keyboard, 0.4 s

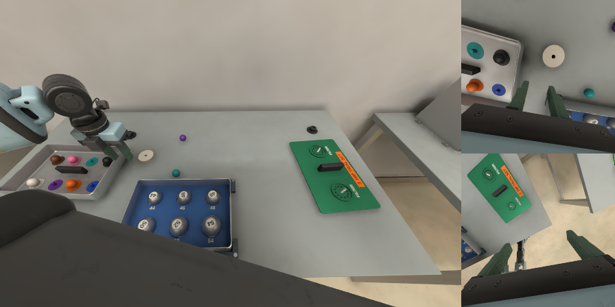R 461 138 106, 0 100 0, 97 0 -25, 110. L -346 385 301, -1 100 0, 100 1 -1, 38. Base. Camera 1289, 0 78 63, 100 0 0

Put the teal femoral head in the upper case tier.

L> d106 f1 s13
